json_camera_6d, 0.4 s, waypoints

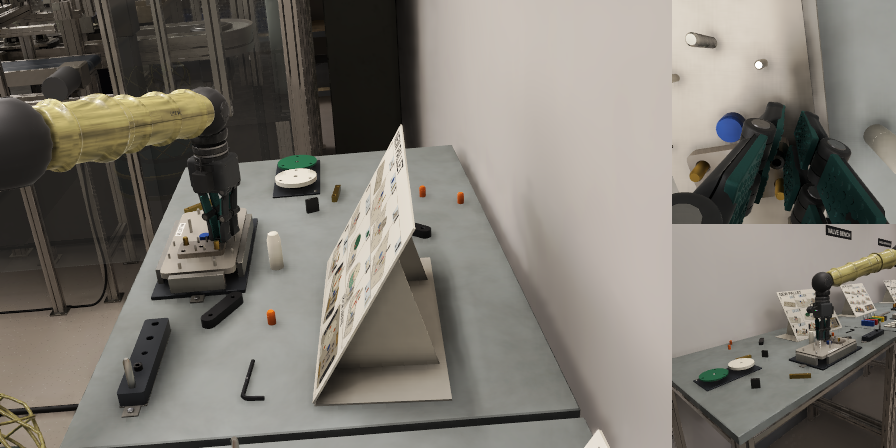R -214 8 1458, 9 90 42, 90 11 -41, 12. Base. Camera 672, -8 -90 -42
{"arm": {"position": [-0.214, 0.008, 1.458], "rotation": [0.419, -0.418, 0.806, 0.904, 0.108, -0.413], "gripper": 0.012}, "base": [0.000, 0.000, 0.000]}

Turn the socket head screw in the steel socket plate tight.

{"arm": {"position": [-0.204, 0.012, 1.446], "rotation": [0.962, -0.186, 0.201, 0.260, 0.389, -0.884], "gripper": 0.000}, "base": [0.000, 0.000, 0.000]}
